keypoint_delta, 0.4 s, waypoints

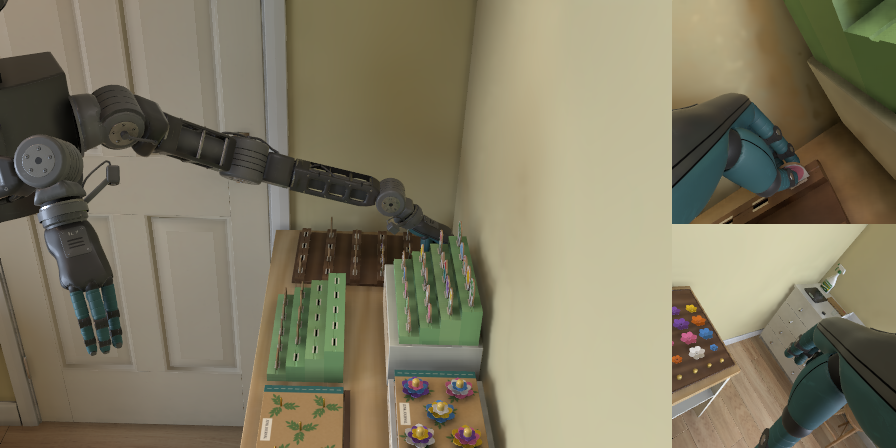R -317 688 860, 0 100 0, 48 0 -88, 96, tips 15 -12 123, 21 106 124, 4 106 125, -13 107 122. L 266 1101 1587, 12 99 0, -99 12 5, 0, tips 15 -37 125, 24 -52 126, 6 -53 126, -10 -40 66. Base. Camera 1151, 1 53 85, 100 -1 0

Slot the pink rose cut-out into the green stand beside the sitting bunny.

R500500500 L500488500503500500495501500t501488495i498506497m499505497r500500495 B500500500
